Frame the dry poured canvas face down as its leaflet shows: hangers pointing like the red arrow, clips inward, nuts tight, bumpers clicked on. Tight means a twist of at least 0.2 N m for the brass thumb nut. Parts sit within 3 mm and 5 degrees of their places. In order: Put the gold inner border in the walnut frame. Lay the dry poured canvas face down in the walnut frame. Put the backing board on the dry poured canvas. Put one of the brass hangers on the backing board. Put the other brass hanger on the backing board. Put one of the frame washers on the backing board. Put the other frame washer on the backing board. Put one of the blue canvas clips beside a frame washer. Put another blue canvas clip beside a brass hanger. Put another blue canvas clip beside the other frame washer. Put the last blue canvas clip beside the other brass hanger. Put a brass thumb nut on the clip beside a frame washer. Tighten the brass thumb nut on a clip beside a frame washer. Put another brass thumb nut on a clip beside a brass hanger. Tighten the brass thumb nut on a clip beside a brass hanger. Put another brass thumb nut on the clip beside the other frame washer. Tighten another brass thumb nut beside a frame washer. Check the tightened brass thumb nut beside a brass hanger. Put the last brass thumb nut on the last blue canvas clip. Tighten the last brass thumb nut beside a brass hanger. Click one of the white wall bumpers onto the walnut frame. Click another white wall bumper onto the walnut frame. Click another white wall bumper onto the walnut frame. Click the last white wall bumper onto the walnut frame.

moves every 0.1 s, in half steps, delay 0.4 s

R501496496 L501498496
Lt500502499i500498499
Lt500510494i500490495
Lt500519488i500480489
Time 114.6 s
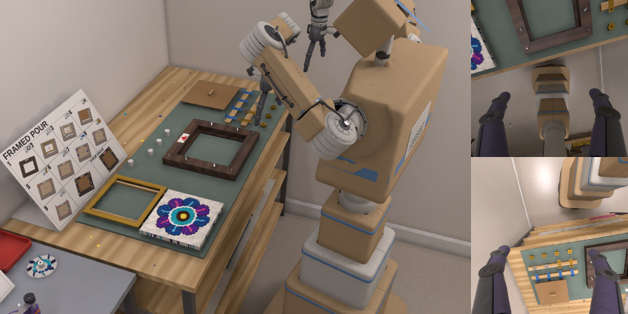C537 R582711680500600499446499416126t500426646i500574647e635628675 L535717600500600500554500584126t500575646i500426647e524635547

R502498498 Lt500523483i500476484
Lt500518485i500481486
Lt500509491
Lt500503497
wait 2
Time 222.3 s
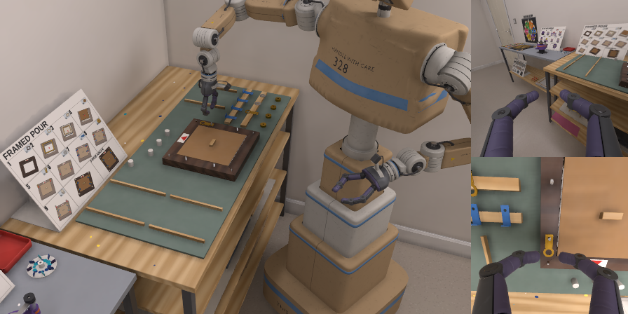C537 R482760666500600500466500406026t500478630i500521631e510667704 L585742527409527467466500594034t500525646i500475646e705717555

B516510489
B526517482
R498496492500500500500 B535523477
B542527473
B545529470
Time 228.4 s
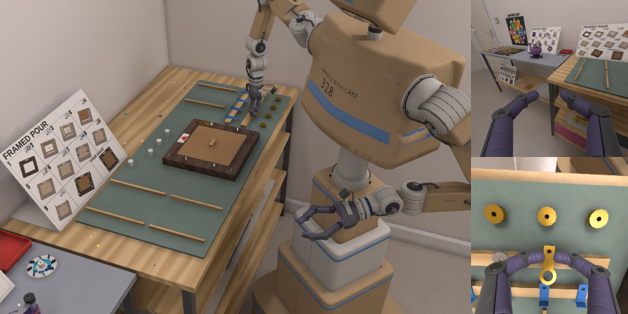C537 R528778695500600500466500406012t500485630i500513631e542653700 L555742493405527483483500598034t500525646i500475646e677717500

R415496395
R417496395t500512492i500481488
R419496394t500508495i500487492
R419498396t500506496i500489494
R417498395t500507496i500488494
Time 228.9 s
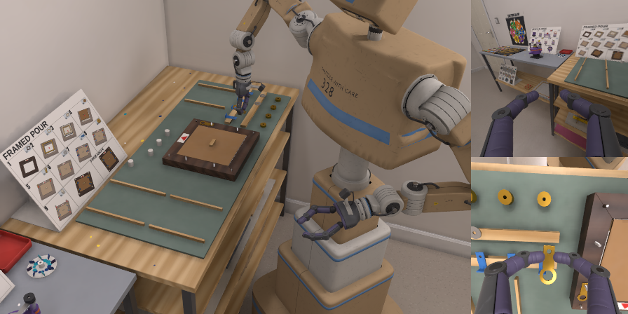C537 R510767673500600500466500406011t500485631i500513631e533657697 L555742493405527483482500598034t500525646i500475646e677718500

R420496398t500506496i500489494e422538418
R419496396e423528406
R420496398t500507495i500488493e430522398
R422498398t500508495i500486492
R425498401t500510494i500484491
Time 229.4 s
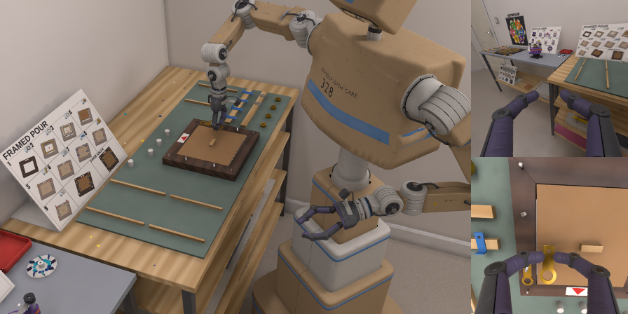C537 R490767648501600500466500406012t500485631i500513631e515668684 L555742493405527483483500598034t500525646i500475646e677717500

R436500415t500511493i500483489
R450502435t500512492i500481487
R469504459501498504500t500513491i500479486
R483504477
R492506489t500512493i500481488
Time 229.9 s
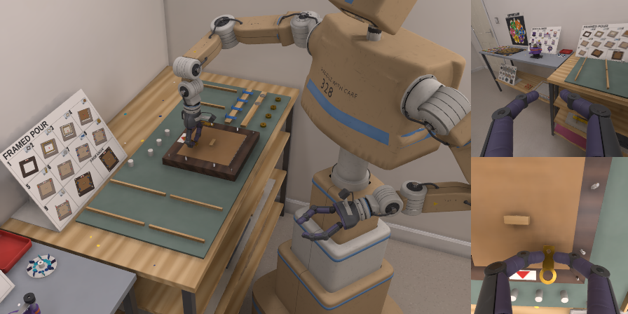C537 R466767618501600500466500406012t500485631i500513631e496675652 L554742493405527483482500598034t500525646i500475646e677717500

R497504496t500508495i500487492
Rt500506496i500489494
R502498500
hold
hold
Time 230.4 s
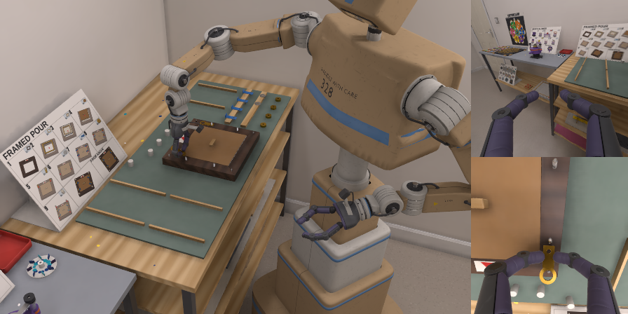C537 R459769610500600500467500406011t500485631i500513631e494676642 L555742493405527483483500598034t500525646i500475646e677717500

hold
hold
R504498501
hold
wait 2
R504496499
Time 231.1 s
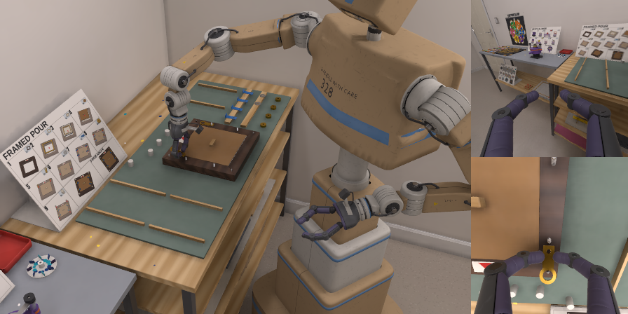C537 R459770610500600500467500406012t500484631i500513631e494676642 L555742493405527483483500598034t500525646i500475646e677717500

R510498498500502500500
R511500496
R513502495
R513502495500502500500
R510500498
R506500499
R502502500
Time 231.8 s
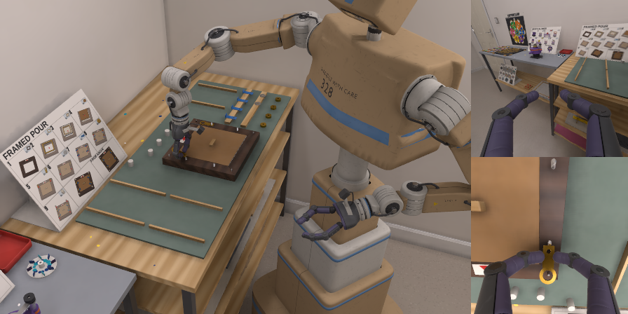C537 R460770610500600500466500406012t500484631i500513631e495677643 L555742493405527483483500598034t500525646i500475646e677717500

R500502500
R500500500
R502502502t500507496i500488493
R502504502t500509495i500486492
R502506500t500507496i500488493
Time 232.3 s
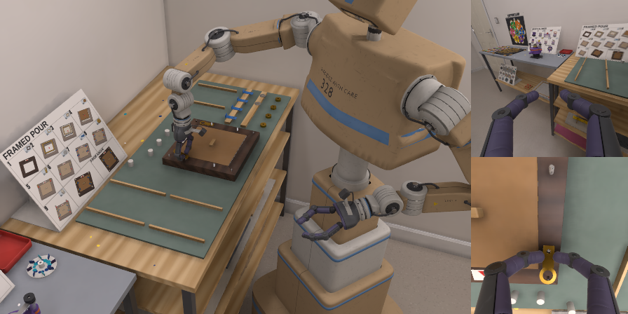C537 R462772609500600500465500406012t500484631i500513631e495678643 L555742493405527483483500598034t500525646i500475646e677717500

R502508500i500489494
R502508500
R502508502
R502506502
hold
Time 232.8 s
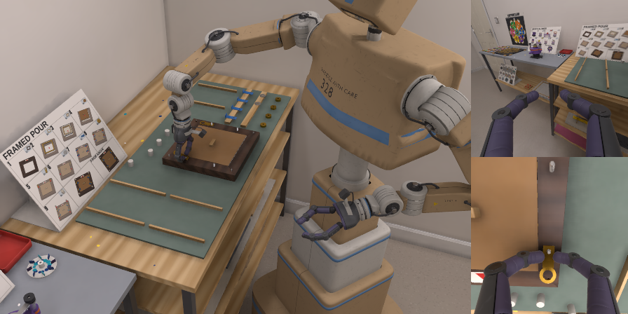C537 R462773609500600500465500406012t500484631i500513631e495679642 L555742493405527483483500598034t500525646i500475646e677717500

hold
Rt500505497i500492495
Rt500501499i500497499
Rt500499500i500501500
R502496500t500496500i500504500
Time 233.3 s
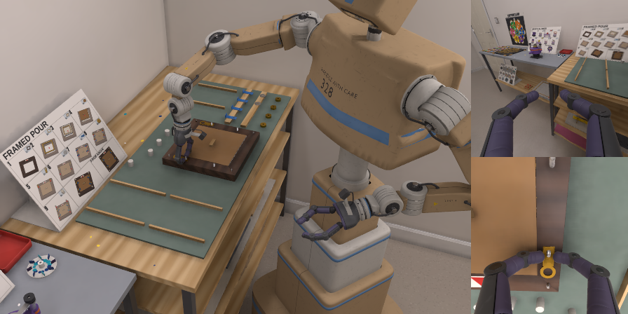C537 R461775609500600500465500406012t500484630i500513631e495680642 L555742493405527483483500598034t500525646i500475646e677717500

Rt500494500i500507500
Rt500494500
Ri500504499
Rt500497500i500501499
Ri500501499
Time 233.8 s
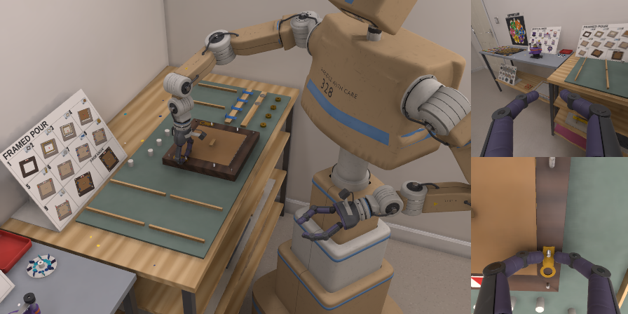C537 R461775609500600500465500406015t500482630i500515631e495680642 L555743493405527483483500598034t500525646i500475646e677717500

R502494500t500498500i500501500
R502486500t500499500i500502500
R502474502t500502500
R505466505t500496500i500507500
R516462519
R531464541
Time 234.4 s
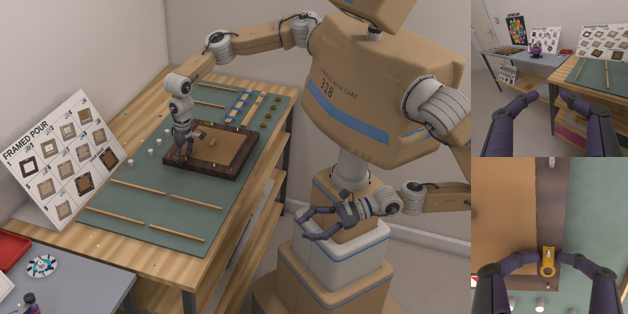C537 R461775609500600500465500406026t500477630i500520630e495680642 L555743493405527483483500598034t500525646i500475646e677717500

R552476573
R568488600e537480609
R571496608e549474610
R576498611
R576498611
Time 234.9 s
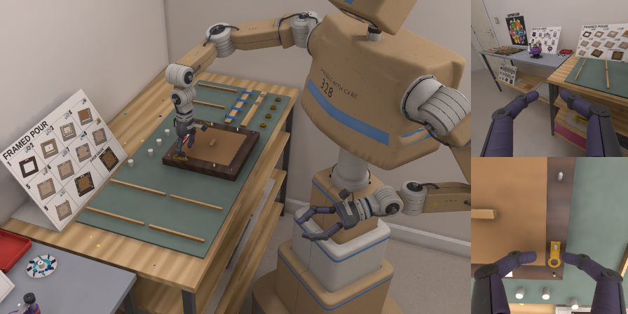C537 R464767613499600500465500406037t500473630i500526631e496676650 L555743493405527483483500598034t500525646i500475646e677717500

R573496607
R573496607
R576498609500498498500
R576498611
R573496607
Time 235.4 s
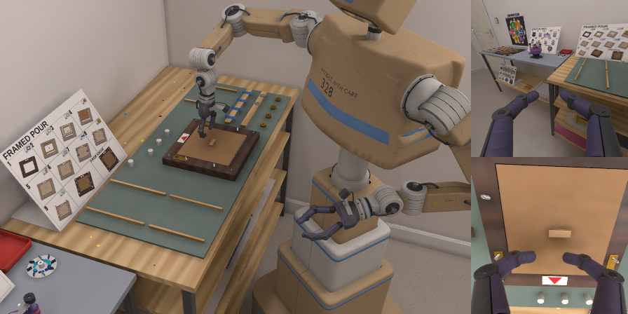C537 R483766642499600500465500406038t500472630i500527631e510669679 L555742493405527483483500598034t500525646i500475646e677717500

R573496607
R576496611e575454529
R574496609e568460521
R573496606e560466514
R573498607e551474510
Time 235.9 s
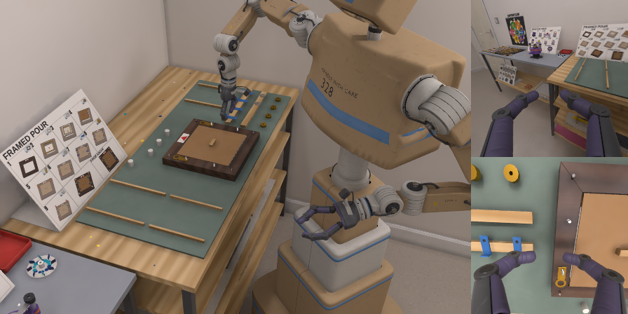C537 R502766671500600500466500406038t500472630i500527631e531658696 L555742493405527483483500598034t500525646i500475646e677717500

R570504602
R559512586
R541518561
R523520532
R509520513
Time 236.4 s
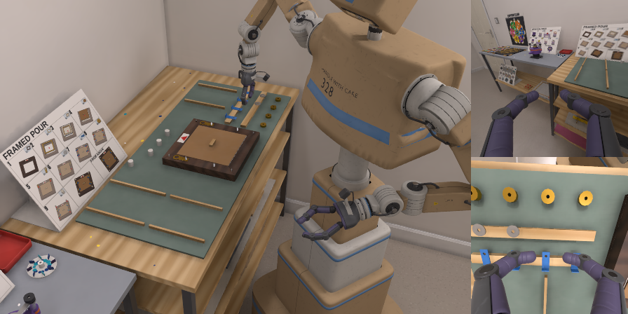C537 R524766703500600500466500406038t500472630i500527631e550646702 L555742493405527483483500598034t500525646i500475646e677717500

R502514502
R502506498
hold
hold
hold
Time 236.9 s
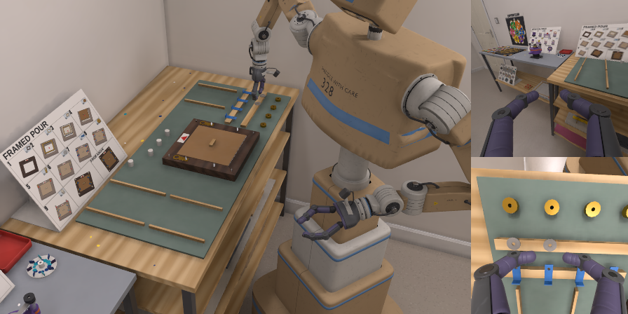C537 R532772715500600500466500406038t500472630i500527631e550650702 L555742493405527483483500598034t500525646i500475646e677717500

hold
hold
R499498496
hold
R500496498
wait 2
R500506498
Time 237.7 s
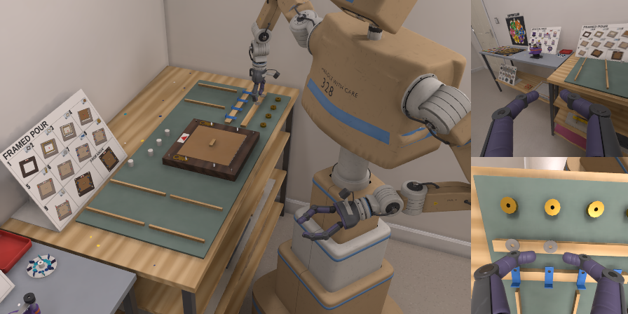C537 R531773715500600500466500406038t500472630i500527631e549650702 L555742493405527483483500598034t500525646i500475646e677717500

R499516496
R501524494
R501530494
R502522498
R500512498t500506500i500495500
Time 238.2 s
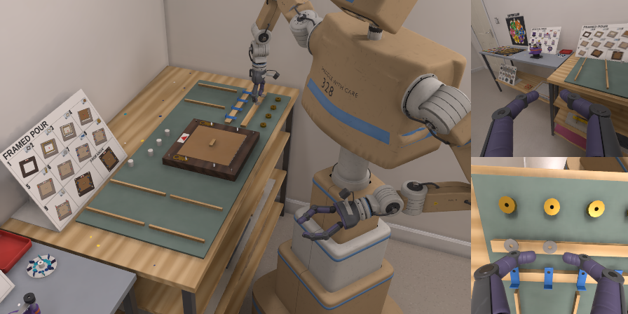C537 R531775715500600500466500406038t500472630i500527631e548652702 L555742493405527483483500598034t500525646i500475646e677717500

hold
Rt500505500
Ri500495500
Rt500501500
Rt500502500i500496500
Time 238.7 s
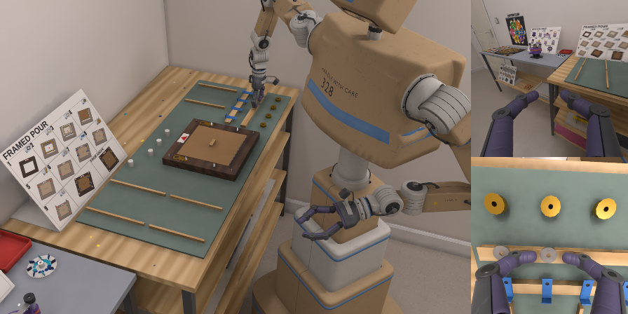C537 R531780714500600500466500406031t500476630i500524630e544656701 L555742493405527483483500598034t500525646i500475646e677717500

Rt500503500i500496500
Ri500496501
Rt500503501i500496501
Rt500501499i500496498
Rt500506496i500489494
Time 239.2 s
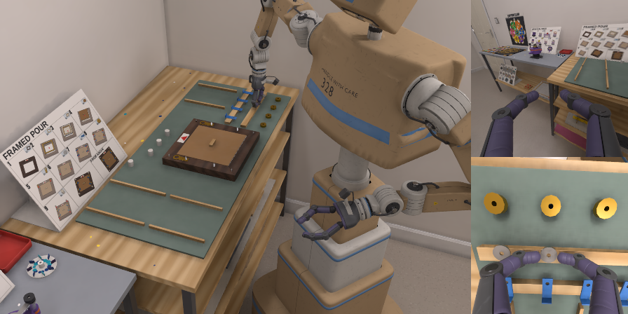C537 R531780714500600500466500406022t500480630i500518630e544656701 L555742493405527483483500598034t500525646i500475646e677717500

Rt500511493i500482489
R502494498500498500500t500512493i500481489
R501470494500490500500t500514493i500480489
R497444484500476500500
R484436450500450500500
R468446413500428500500i500480488e505460495
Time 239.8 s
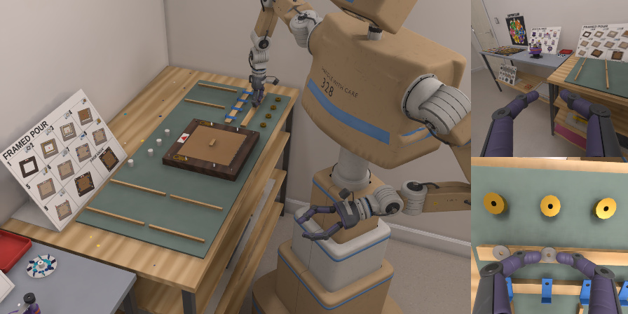C537 R531780714500600500466500406021t500480630i500517630e544656701 L555742493405527483483500598034t500525646i500475646e677717500

R459464388500418498500e484484493
R455484379500416498500e463508491
R454496377500418500500e451526490
R456498374500416500500e442538485
R456498374500416500500e439550482
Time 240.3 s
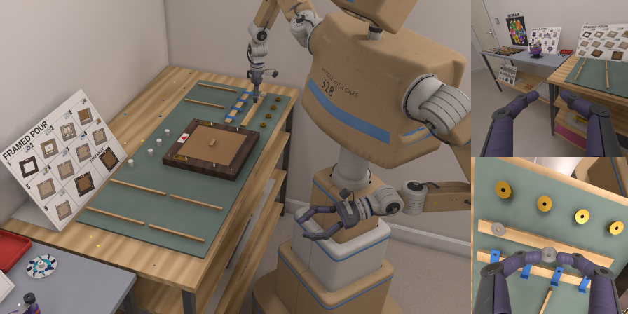C537 R528769704500600500499500400020t500480630i500517631e548646701 L555742493405527483482500598034t500525646i500475646e677717500

R457500382500422500500
R463500399500432500500
R474502422500448500500
R483506448500466500500
R490508469500480500500
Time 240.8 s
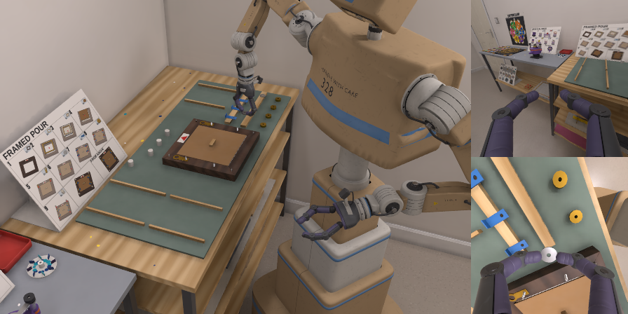C537 R516767672500600500569500428020t500480631i500517631e536653698 L555742493405527483482500598034t500525646i500475646e677717500

R497506484500488500500
R501502494
R502500498500498500500
hold
hold
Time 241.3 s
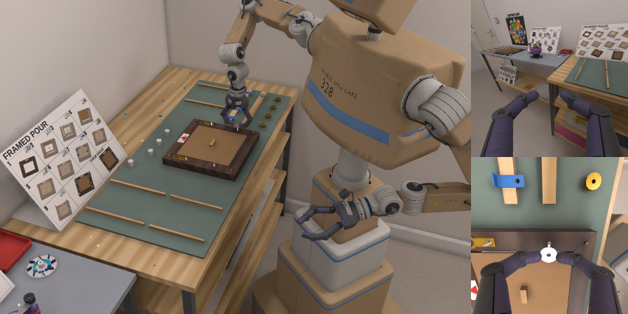C537 R508769654500600500593500463020t500480631i500517631e524663692 L555742493405527483483500598034t500525646i500475646e677718500

hold
hold
R504496499
R504496501
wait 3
R504498501
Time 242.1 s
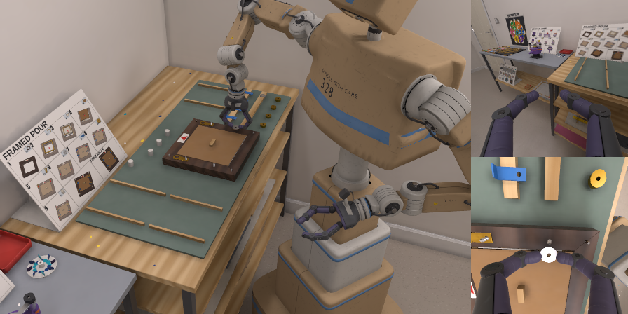C537 R508770653500600500594500466020t500480631i500517631e523664691 L555742493405527483483500598034t500525646i500475646e677718500

R505500505
R506500509
R506500509
R506500509
R506500509
R506500509
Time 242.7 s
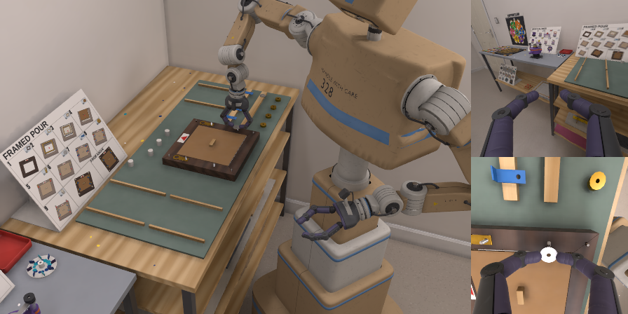C537 R509770654500600500594500466020t500480631i500517631e524664692 L555742493405527483483500598034t500525646i500475646e677718500

R505502505
R502502500
R501500496
R502500498
R502502500
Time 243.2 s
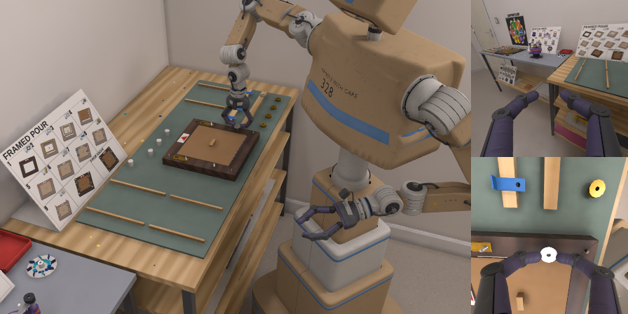C537 R510771657500600500594500466020t500480631i500517631e525663692 L555742493405527483483500598034t500525646i500475646e677718500

R502504500
R502504500
R502506500
R502508500
R502508500
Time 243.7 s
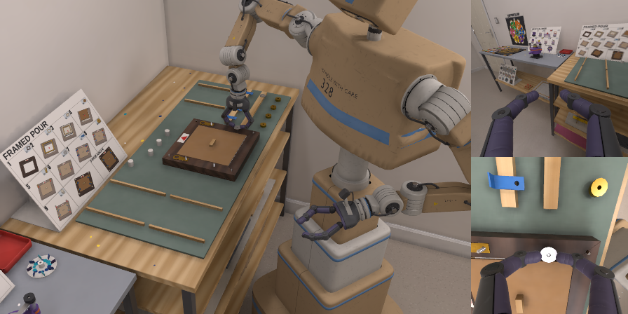C537 R510773656500600500594500466020t500480631i500517631e524664692 L555742493405527483483500598034t500525646i500475646e677718500

R504506499
R502502500
hold
hold
Rt500512493i500483491
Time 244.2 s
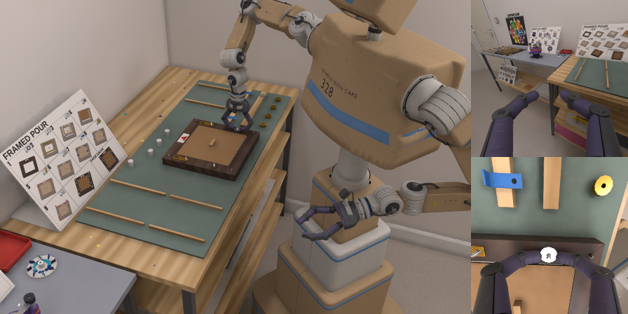C537 R510775657500600500594500466020t500480631i500517631e524665692 L555742493405527483483500598034t500525646i500475646e677718500

Rt500505497i500492497
Rt500499500i500501500
Rt500497500i500503500
Rt500495500i500505500
Ri500506500
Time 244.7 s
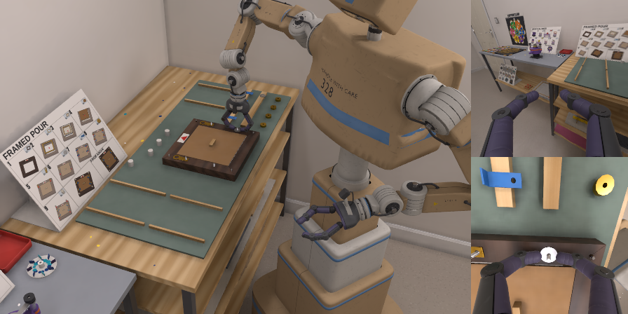C537 R510775657500600500594500466020t500480631i500517631e524665691 L555742493405527483483500598034t500525646i500475646e677718500

hold
hold
R504496497i500502500
R502494498
R502490500t500499500i500502500
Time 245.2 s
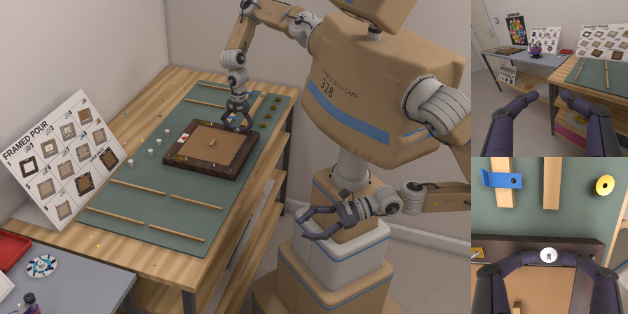C537 R510775657500600500594500466031t500476630i500523631e524665691 L555742493405527483483500598034t500525646i500475646e677718500

R502478500
R502466500t500497500i500502500
R509462513500510500500t500498500
R517464535500524500500
R528474568500542500500
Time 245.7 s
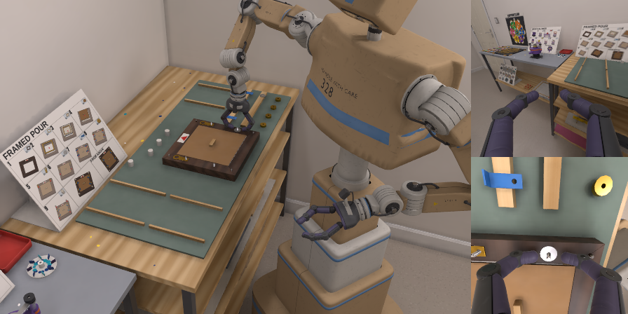C537 R510773657500600500594500466034t500475630i500525631e524664692 L555742493405527483483500598034t500525646i500475646e677718500

R539486598500558500500
R544492615500568500500e571446526
R547494619500570500500
R544496615498568500500
R545496617500568500500
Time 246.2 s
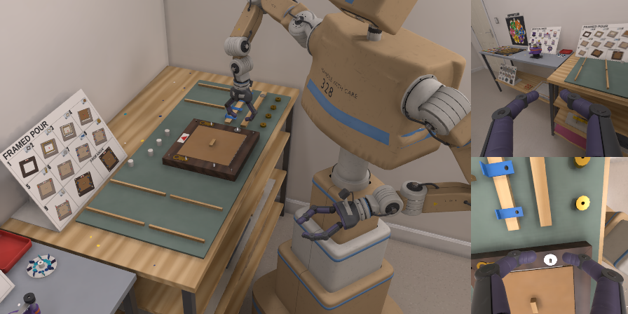C537 R514767667500600500584500446037t500473630i500527631e531656696 L555742493405527483483500598034t500525646i500475646e677718500

R545496617500568502500
R545498617500568502500
R545500617500568500500e530508508
R544502614502566500500e524522509
R535508593502556500500e516532509
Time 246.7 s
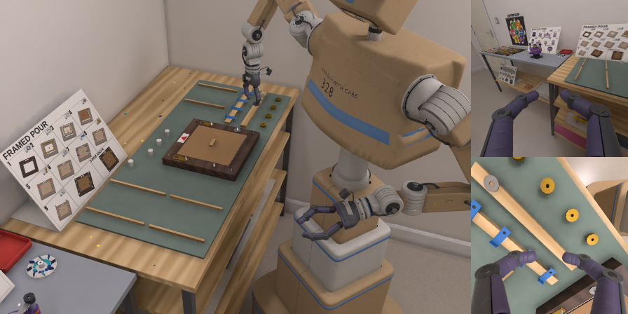C537 R525766698501600500535500406037t500473630i500527631e547645701 L555742493405527483483500598034t500525646i500475646e677718500

R527516570502544500500
R516522540502530500500
R508520519502518500500
R503514504502508500500
R500506498
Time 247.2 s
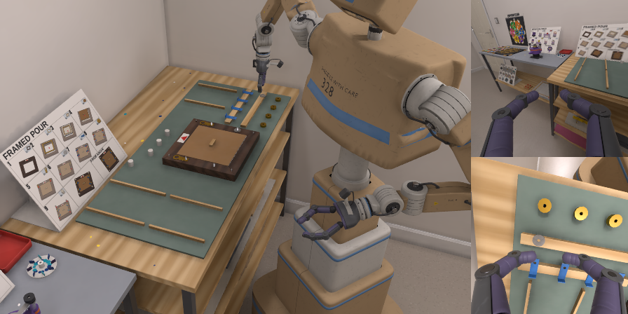C537 R537769729500600499474499403037t500473630i500527631e554650703 L555742493405527483483500598034t500525646i500475646e677717500

R500502498
R502498498500500500500
hold
R500496498
hold
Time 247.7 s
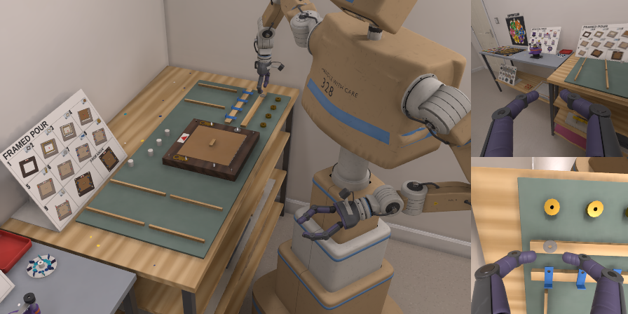C537 R538773732500600500466500406037t500473630i500527631e553655703 L555742493405527483483500598034t500525646i500475646e677717500

R500504498e511510502
R500512498e519522504
R499522496e540544504 Le498502500
R501530496e545562501
R503526493500500500500e533554499
R501516494t500505500i500496500e518534496
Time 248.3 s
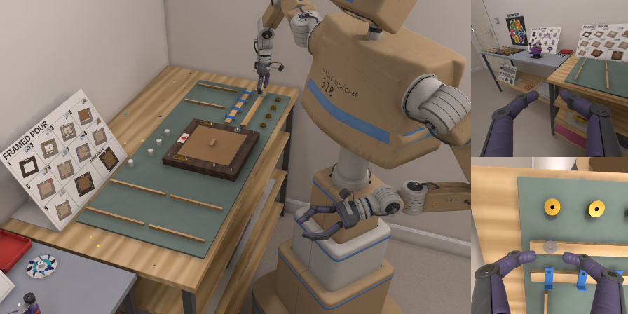C537 R537774732500600500466500406037t500473630i500527631e554656703 L555742493405527483483500598034t500525646i500475646e677717500

R499504496t500506500i500495500e508518498
Ri500495500e498506500
R500500500i500495500
Ri500495500
Rt500501500
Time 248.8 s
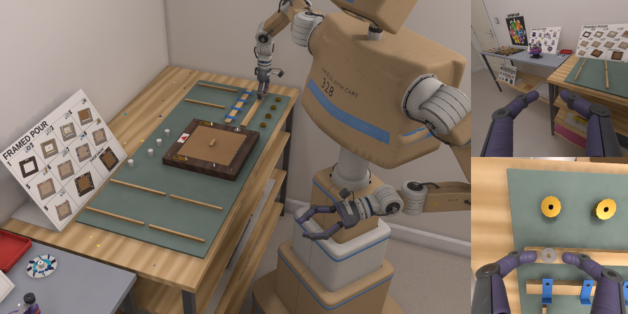C537 R538780731500600500466500406033t500475630i500525630e563667704 L555742493405527483483500598034t500525646i500475646e677717500

Rt500502501i500496501
Rt500503501i500496501
Rt500504501i500496501
Rt500502499i500495498
Rt500507496i500488493
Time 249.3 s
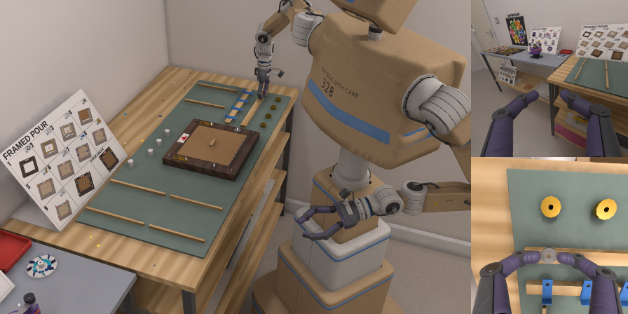C537 R538780731500600500466500406022t500479629i500518630e563668704 L555742493405527483483500598034t500525646i500475646e677717500

Rt500512493i500481488
R500498498
R499476494500496500500t500513493i500480488
R498450488500490500500
R487438458500480500500t500514492
R474440422500470500500
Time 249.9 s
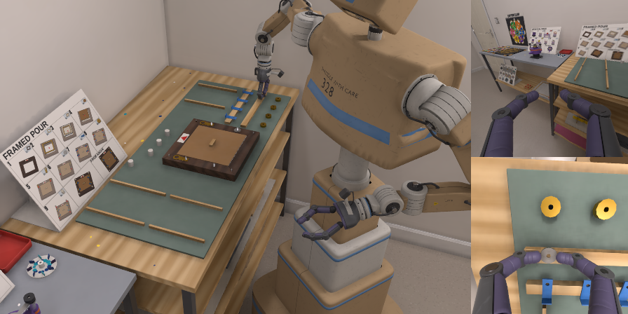C537 R538780731500600500466500406021t500480630i500517630e563668704 L555742493405527483483500598034t500525646i500475646e677717500

R462458395500462500500
R457480382500460500500e485488499
R455494381498462500500
R457496380498464500500
R457496378498462500500
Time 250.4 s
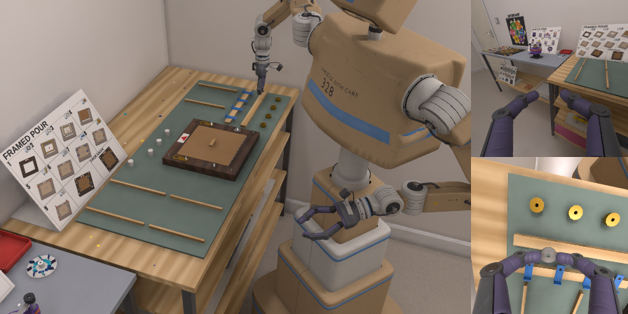C537 R532767717500600501487501401020t500480630i500517630e566655704 L555742493405527483482500598034t500525646i500475646e677717500

R459498380498462500500
R457498380498462500500
R459498382500462498500
R457496380500462498500
R460496384498464500500
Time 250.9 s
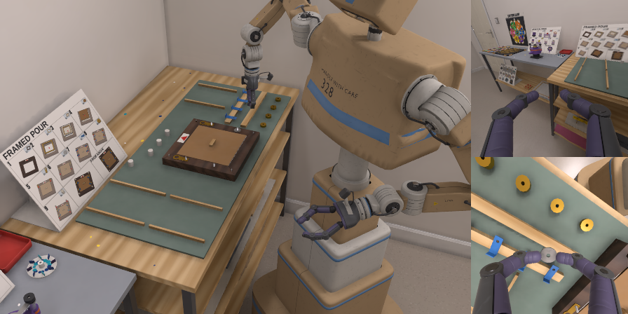C537 R522767688500600501519501402020t500480630i500517630e557656704 L555742493405527483482500598034t500525646i500475646e677718500

R459498380498462500500
R457498378500462500500e386524421
R457496382500464500500e393514408
R458496384500462500500e406512401
R462496383498462500500e421512396
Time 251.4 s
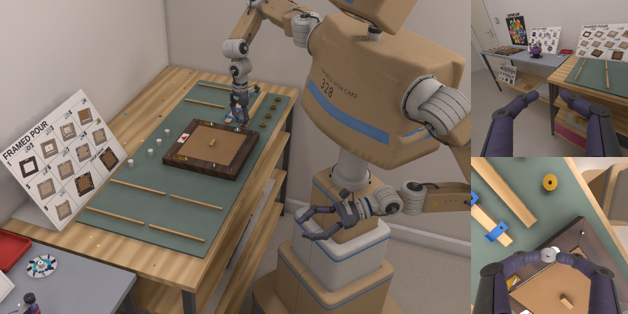C537 R510767657500600500551500414020t500480630i500517630e531662696 L555742493405527483482500598034t500525646i500475646e677718500

R462496383498462500500
R459496382500462500500
R462498385500464502500
R467500401498470502500
R474502422498476500500
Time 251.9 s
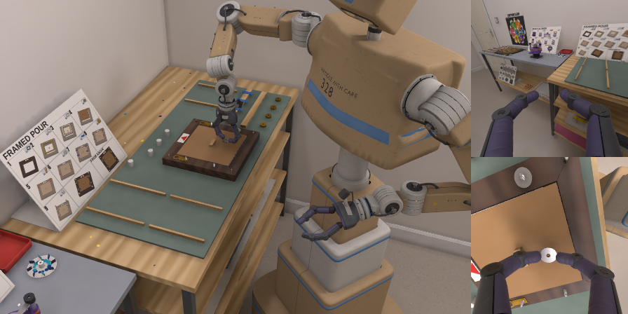C537 R497767622500600500580500440020t500480630i500517630e501667666 L554743493405527483482500598034t500525646i500475646e677717500

R483504448500482500500i500480489
R492506469500488502500
R497506484498494502500
R499504494
hold
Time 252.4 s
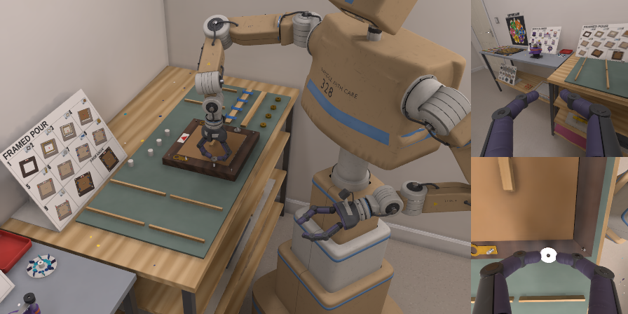C537 R489768598501600500593499463020t500480630i500517630e493669642 L555743493405527483482500598034t500525646i500475646e677717500

hold
hold
R502498502
R503500505
R506500511
R507500513
